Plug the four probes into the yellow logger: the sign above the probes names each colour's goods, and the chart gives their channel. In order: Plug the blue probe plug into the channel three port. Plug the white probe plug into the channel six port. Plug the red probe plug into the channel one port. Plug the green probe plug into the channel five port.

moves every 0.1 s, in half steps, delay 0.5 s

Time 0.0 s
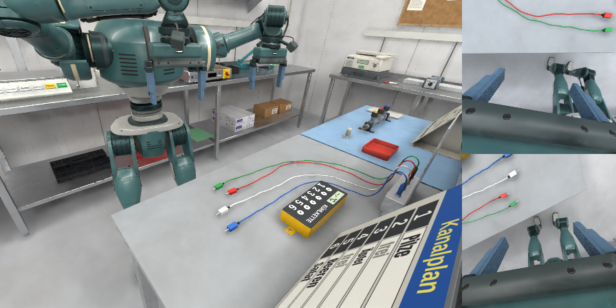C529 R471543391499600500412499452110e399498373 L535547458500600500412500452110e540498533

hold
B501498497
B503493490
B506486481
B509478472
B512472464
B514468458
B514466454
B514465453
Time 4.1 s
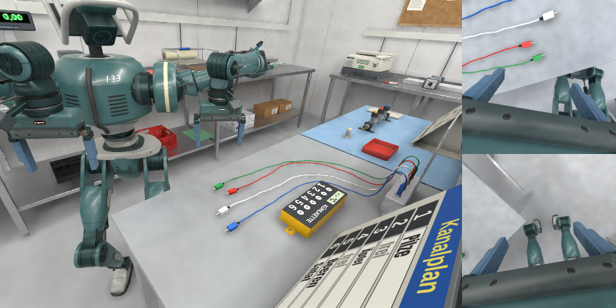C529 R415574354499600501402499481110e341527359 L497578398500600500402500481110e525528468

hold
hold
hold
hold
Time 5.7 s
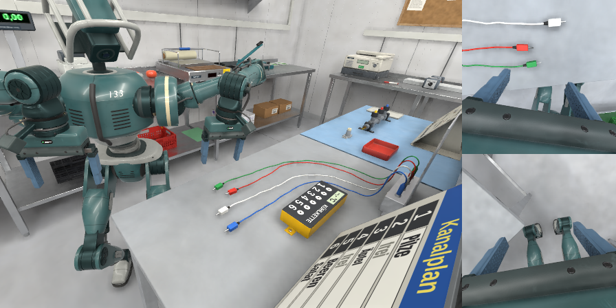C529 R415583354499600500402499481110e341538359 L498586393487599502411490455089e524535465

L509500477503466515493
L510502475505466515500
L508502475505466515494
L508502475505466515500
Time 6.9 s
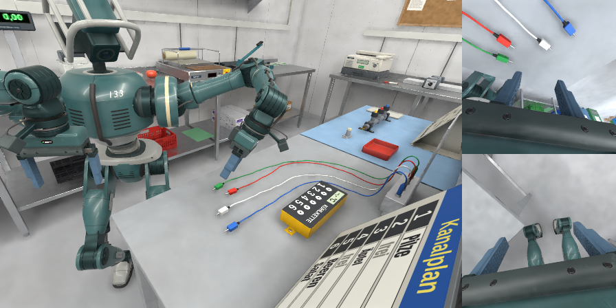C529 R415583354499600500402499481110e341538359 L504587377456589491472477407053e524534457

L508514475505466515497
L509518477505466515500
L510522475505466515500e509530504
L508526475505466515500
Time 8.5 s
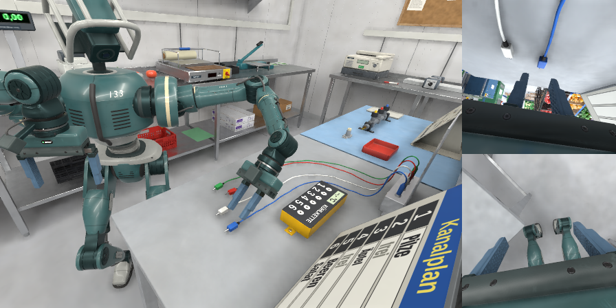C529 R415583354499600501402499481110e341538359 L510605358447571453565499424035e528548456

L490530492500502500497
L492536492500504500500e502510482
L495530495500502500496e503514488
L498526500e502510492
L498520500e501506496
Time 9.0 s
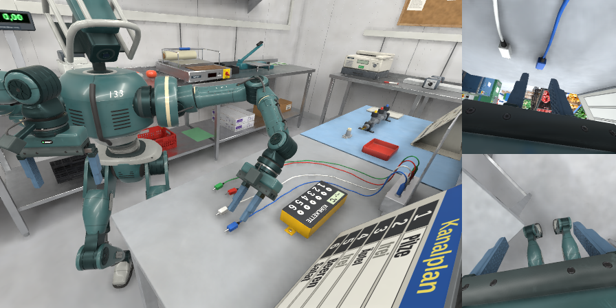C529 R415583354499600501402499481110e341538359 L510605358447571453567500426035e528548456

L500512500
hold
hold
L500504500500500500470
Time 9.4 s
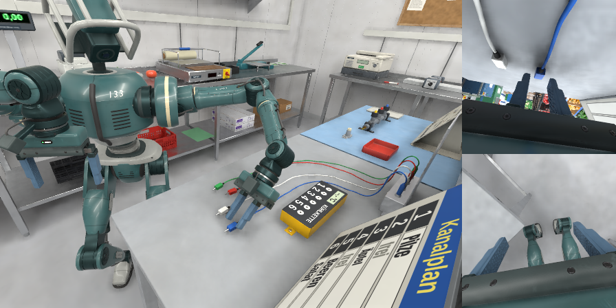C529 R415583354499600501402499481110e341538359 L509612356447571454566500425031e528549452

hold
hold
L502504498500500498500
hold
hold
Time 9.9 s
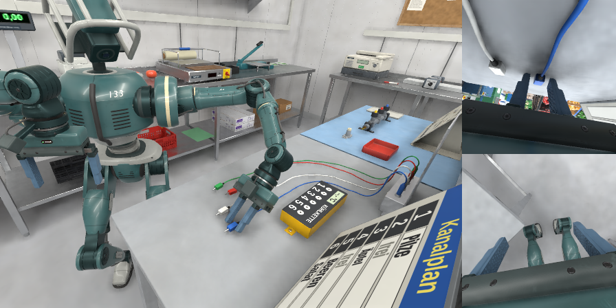C529 R415583354499600500402499481110e341538359 L508614356446570453566500425031e528550452

L507492504499502494500
L519472508499508487500
L528452514498514481500
L534446522500520473500
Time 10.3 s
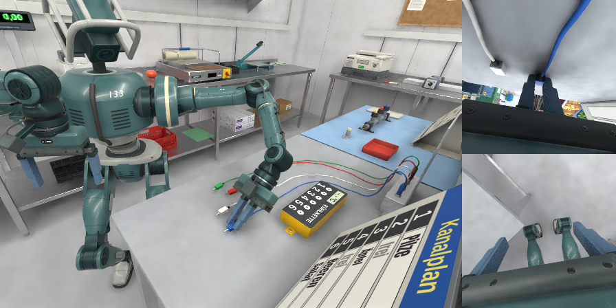C529 R415583354499600500402499481110e341538359 L508614356446570453566500425014e528550452

L538452523499522469500
L538464523499522467500
L540474523499522467500
L540480525499522469500
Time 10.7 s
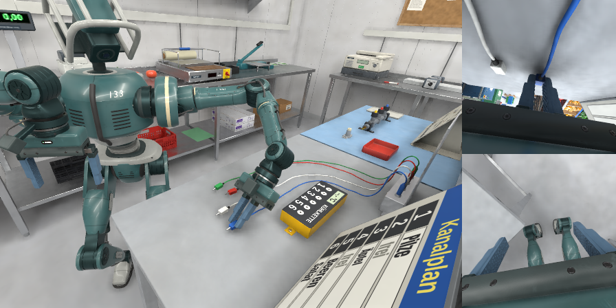C529 R415583354499600501402499481110e341538359 L511610357449573455563496422014e528549454

L538486523499522469500
L536488522499522469500
L536490522501522467500
L538490523499522467500
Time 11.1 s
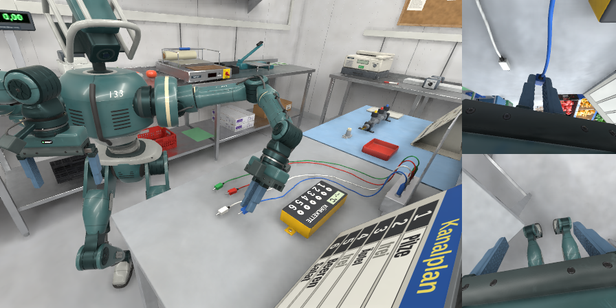C529 R415583354499600501402499481110e341538359 L518602361458582460550484415014e528547457

L538492523499522469500
L538492523499522469500
L538492523499522469500e500514516
L538492523499522467500e500514520
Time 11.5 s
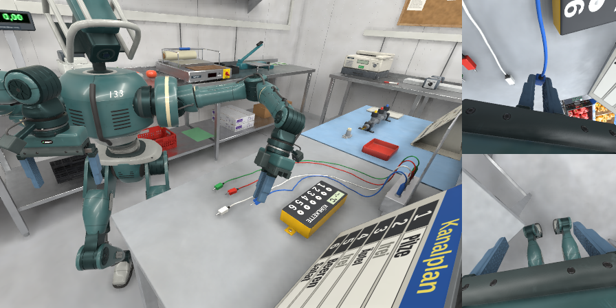C529 R415583354499600501402499481110e341538359 L526598366472589465530473408014e528547460

L538492523499522467500e497502524
L538492523499522467500e490472526
L538490525499522469500e485456530
L538490525499522469500
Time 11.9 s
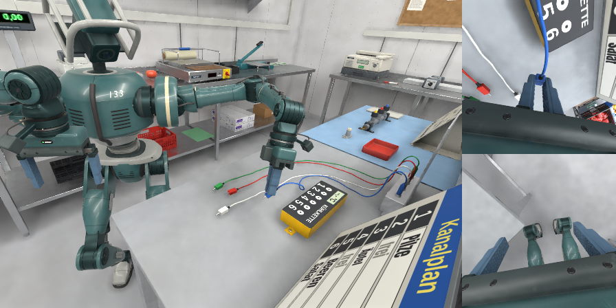C529 R415583354499600501402499481110e341538359 L535596372490594467505467406014e528550464

L538490523499522469500
L538492523499522469500
L538492523499522467500
L538492521497522467500
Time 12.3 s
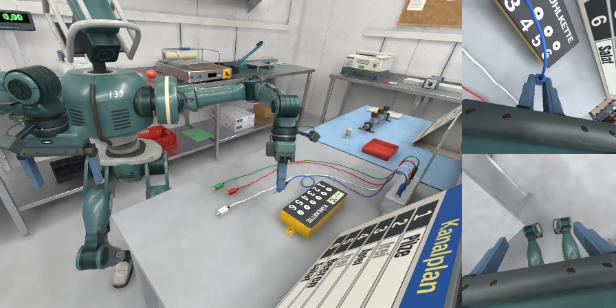C529 R415583354499600501402499481110e341538359 L542595375505594466485467407014e527549468

L539492519497522469500
L541492517499520469500
L542494513499520469500
L543498509499522467500
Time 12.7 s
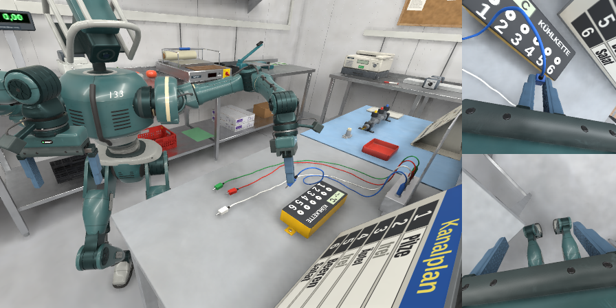C529 R415583354499600501402499481110e341538359 L550593380520591463462473411014e523541474

L544504497499522469500
L546510479500518473500
L539516470498514479500
L531522472499510485500
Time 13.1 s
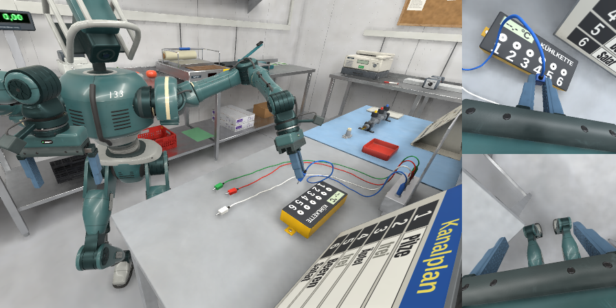C529 R415583354499600501402499481110e341538359 L558591384535584457444482419014e520536480

L516518483
L508508492498502498500
L500500498
hold
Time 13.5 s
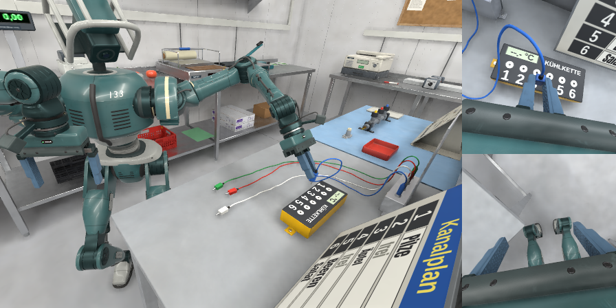C529 R415583354499600500402499481110e341538359 L567592384545574451429496429014e519536481

hold
hold
L498512498
L497522495
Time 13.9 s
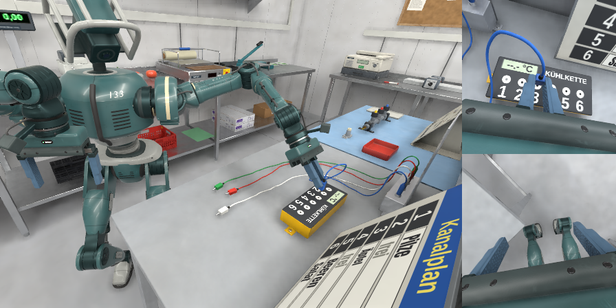C529 R415583354499600501402499481110e341538359 L572595380547571448426500433014e522540478

L499524496
L500516498
L500512500
L500512500
hold
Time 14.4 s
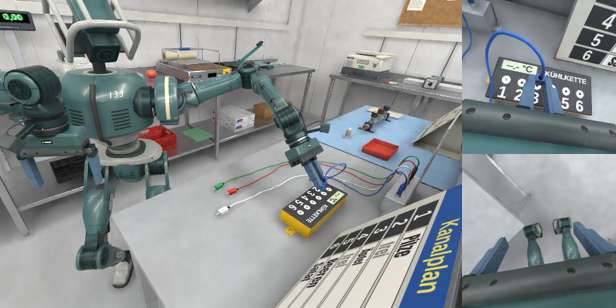C529 R415583354499600500402499481110e341538359 L571596380547571447426500433014e522540478

hold
hold
L500514498
L500524498
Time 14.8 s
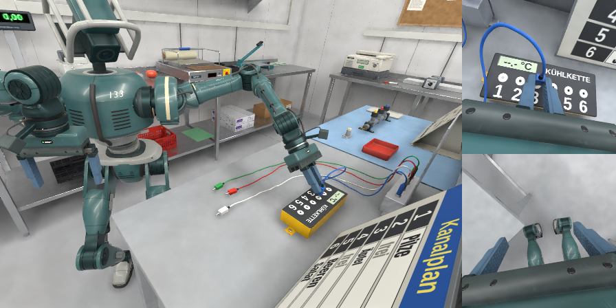C529 R415583354499600500402499481110e341538359 L571600379547571447426500433014e523541477

L500532498
L500532498
L500530498
L500524498503500503500
L500510498
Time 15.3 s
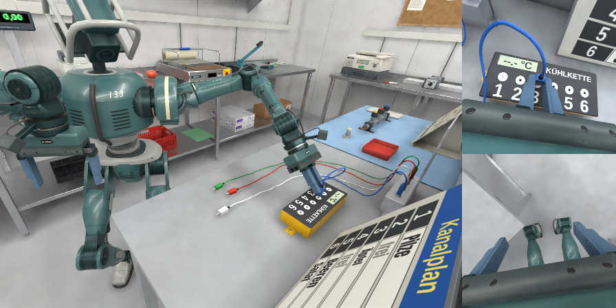C529 R415583354499600500402499481110e341538359 L571600379547570447426500433014e523542477

L500498498
L500496498
hold
hold
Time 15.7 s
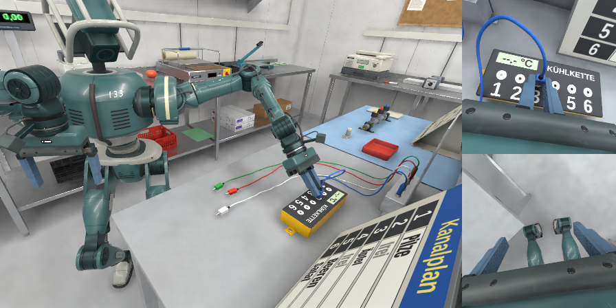C529 R415583355499600500402499481110e341538359 L571603379548569447426500433014e523542477

hold
L500496500498500500510
L500496500498500500509
hold
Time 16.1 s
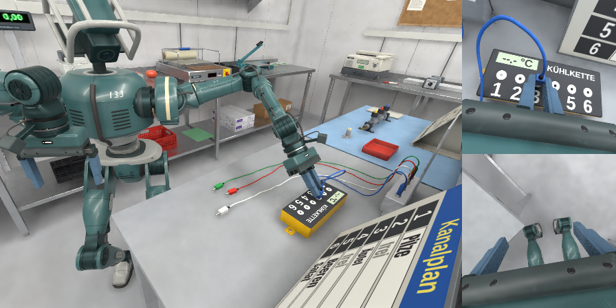C529 R415583354499600501402499481110e341538359 L571603379547571448426500433014e523542477

hold
L498498502
L484482515501496504500
L471466530500492510500
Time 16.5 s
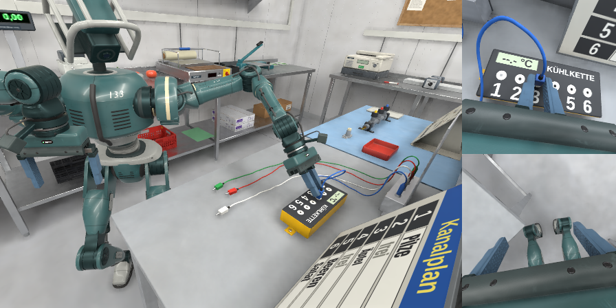C529 R415583354499600501402499481110e341538359 L571602379547571447426500433020e523542477

L459458538500486518500
L453460535501482525503
L454472521500480529500
L457484507499478531500
L464494498499478533500
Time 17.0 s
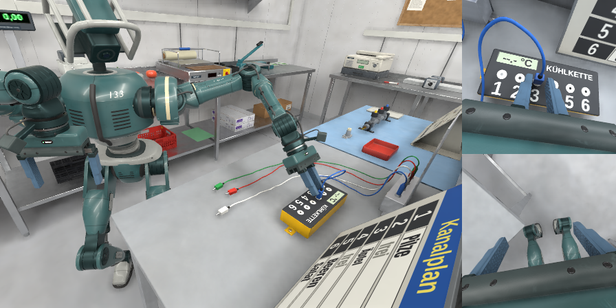C529 R415583354499600501402499481110e341538359 L570601380547571448427499432023e522541478

L464498494501478533500
L467502493501478531500
L467502491499476531503
L467502491499476531500
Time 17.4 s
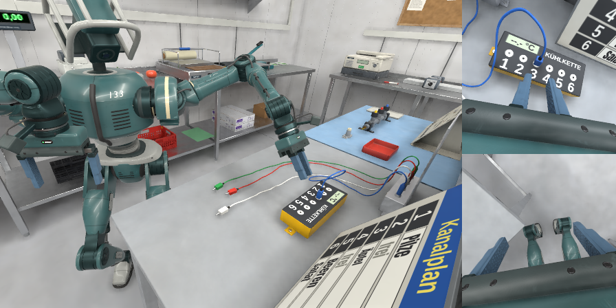C529 R415583354499600501402499481110e341538359 L560593387540579454438486423026e518534483

L467502491499478531500
L469502491499478531500
L468502489499478531500e509510486
L468504489499478531500e507506485
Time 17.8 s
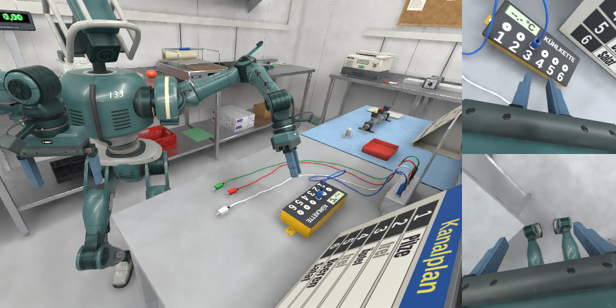C529 R415583354499600501402499481110e341538359 L553592386529587459454475415026e519535481

L467506491500478529503e507510487
L465506490500478529500
L465506490499478531500
L464508488499478531500
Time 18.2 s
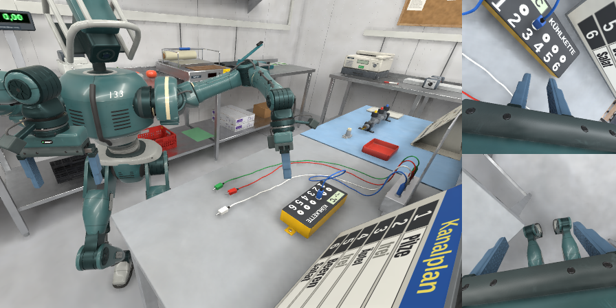C529 R415583354499600500402499481110e341538359 L546592384516591463476467409029e521538478

L464508488499478531500
L461510489499478531500
L461512489499478531500
L459512489499478531500
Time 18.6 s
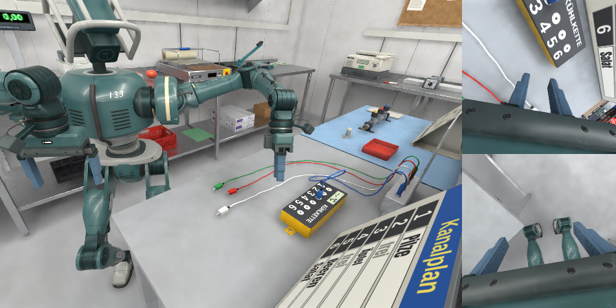C529 R415583354499600501402499481110e341538359 L539593382502593464498464407032e523540476

L458514487499478531503
L456518486499478531500
L457520489499478531500
L456520488500478529500
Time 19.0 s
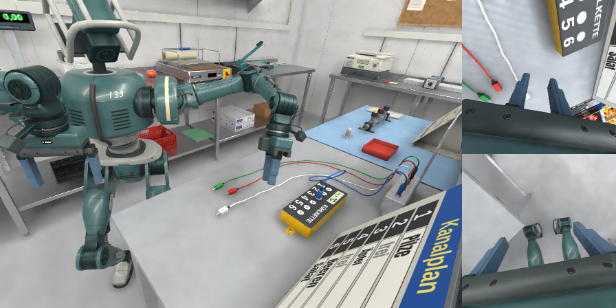C529 R415583354499600501402499481110e341538359 L532595380487592463522466408032e524543474

L454522486500478529500
L454524486499478531500
L454522486499478531500
L456520488498478528500
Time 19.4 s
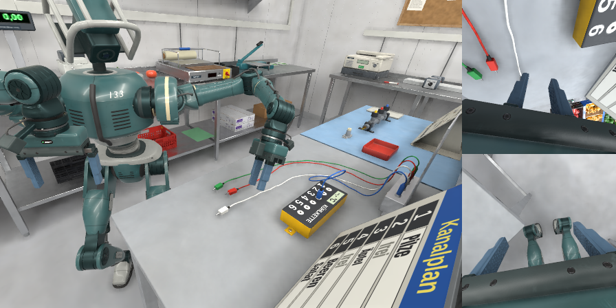C529 R415583354499600501402499481110e341538359 L523598377473587460544474414035e525545473

L457520489498480526500
L469516491500484520500
L479510493501490515500
L488506497
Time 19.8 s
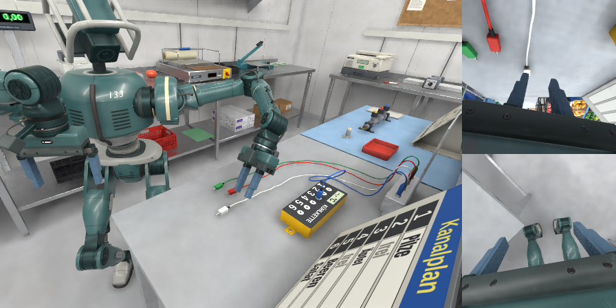C529 R415583354499600501402499481110e341538359 L513603374462580454562485423035e525547473

hold
hold
hold
hold
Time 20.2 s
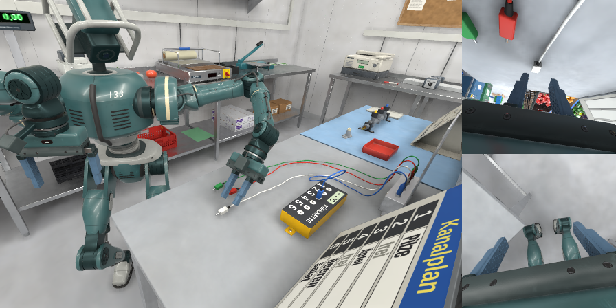C529 R415583354499600501402499481110e341538359 L505607372455572448574498433035e525548473

L497508497500506500500
L493516494500512500497
L491522494500514500500
L493526496500512500497
L497524497
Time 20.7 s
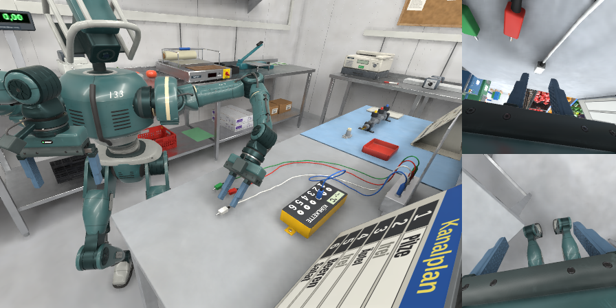C529 R415583354499600501402499481110e341538359 L503607372453571447575500434035e526548473

L498520500500502500500
L500512500
hold
hold
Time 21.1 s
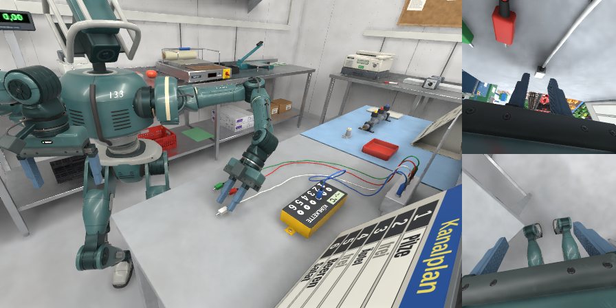C529 R415583354499600501402499481110e341538359 L502611371449571451570500428030e527552471

L500504500500500500470
hold
hold
hold
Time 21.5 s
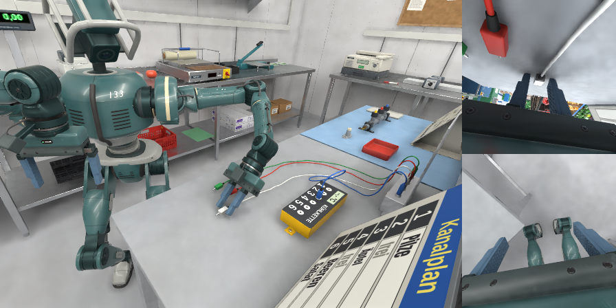C529 R415583354499600500402499481110e341538359 L502614370448571452568500427030e527554469

hold
hold
L502500498500500498500
L511482498500506490500
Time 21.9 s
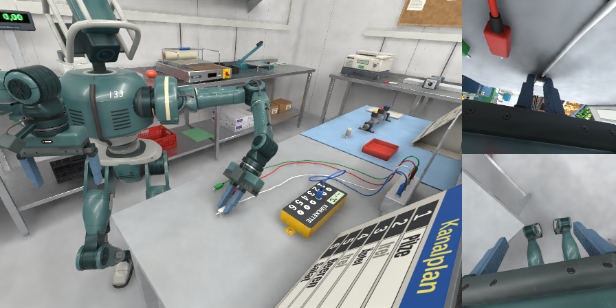C529 R415583355499600500402499481110e341538359 L501614371448570452568500427015e527554470

L518460500500512482500
L526446502499516475500
L531448501498520471500
L531458501499522469500
L531472501499524469500
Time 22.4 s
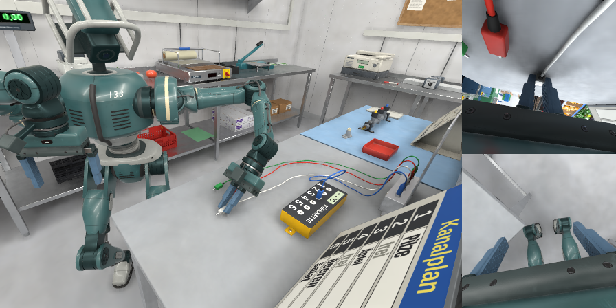C529 R415583354499600501402499481110e341538359 L502614371448571452568500426014e527554469

L531480501499524469500
L531484501499522469500
L529488500499522467500
L529490500499522467500
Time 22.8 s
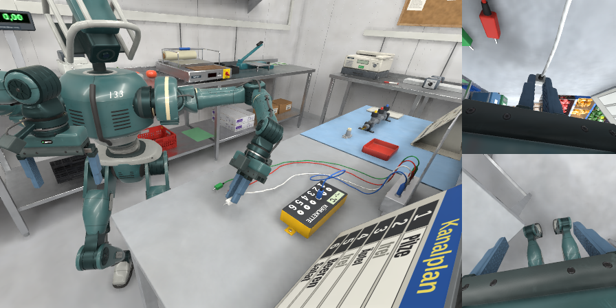C529 R415583354499600501402499481110e341538359 L507603371457580457556487418014e527554469

L531492501499522469500
L530492503499522469500
L530492503499522467500
L529494500499522467500
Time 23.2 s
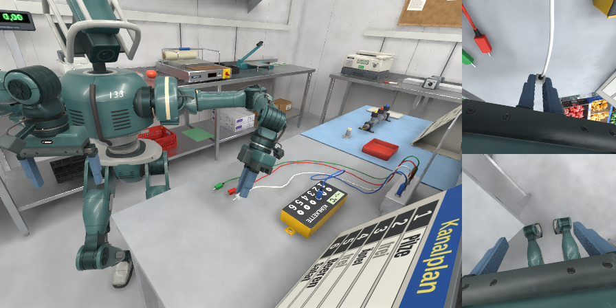C529 R415583354499600500402499481110e341538359 L514599371470588463537475411014e528558467

L529494500499522469500
L529492500501524469500
L530492503499524467500
L531494501499522467500
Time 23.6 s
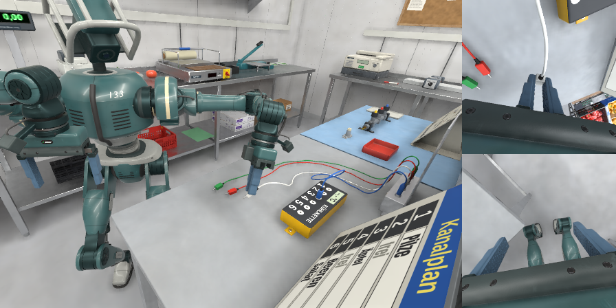C529 R415583354499600500402499481110e341538359 L520597371485593465516468407014e529563464

L530494503499522467500
L529492500499522469500
L531492501499522469500
L531492501499522469500
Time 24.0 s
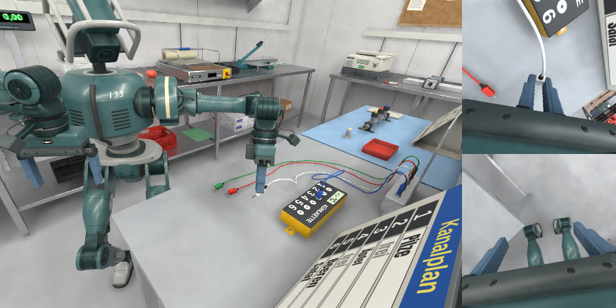C529 R415583354499600500402499481110e341538359 L526596371501594466492466406014e529565462

L531492501499522469500
L531494501499522469500
L531494499499522467500
L532494495499522467500
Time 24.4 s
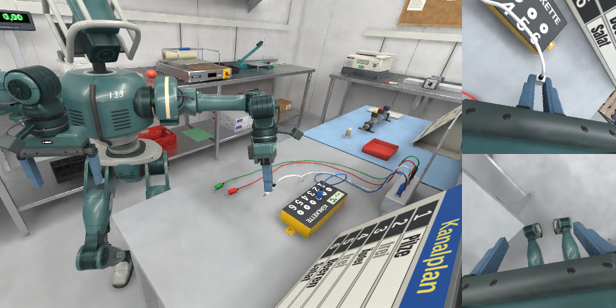C529 R415583354499600501402499481110e341538359 L533594371517591464469470410014e529562464

L535496491499522469500
L538500486499522469500
L542506477498520471500
L542514466499518475500
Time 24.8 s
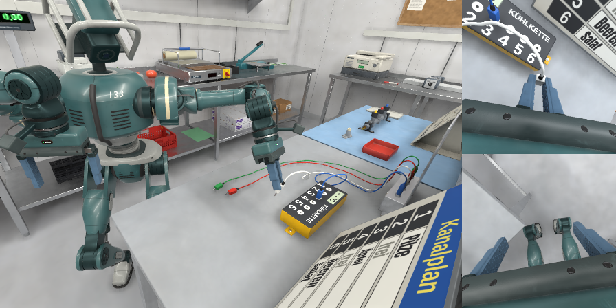C529 R415583354499600501402499481110e341538359 L539593371531586459449479417014e528556468

L534520468500512484500
L522522476498508489500
L511512488
hold
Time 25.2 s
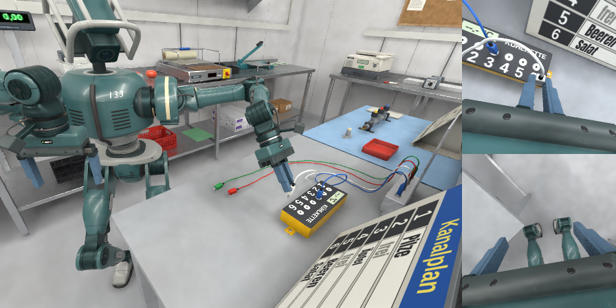C529 R415583354499600500402499481110e341538359 L548593368544575451431494428014e527552470

L500500500
hold
L500502500
L500506500
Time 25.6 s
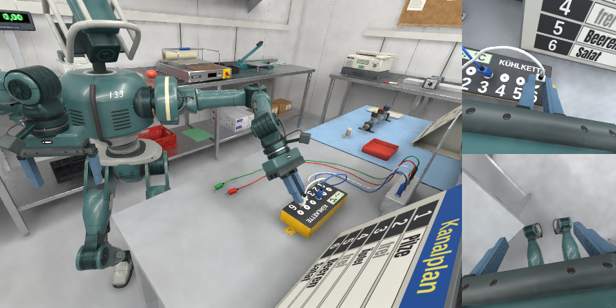C529 R415583354499600500402499481110e341538359 L553596363547571448426500433014e528557467

L500510500
L500512500
L500514500
L500514500
L500512500
hold
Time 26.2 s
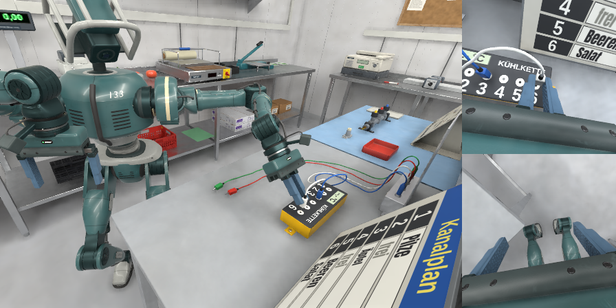C529 R415583354499600501402499481110e341538359 L553597363547571448426499433014e528557467

L500510500
hold
hold
L500514498
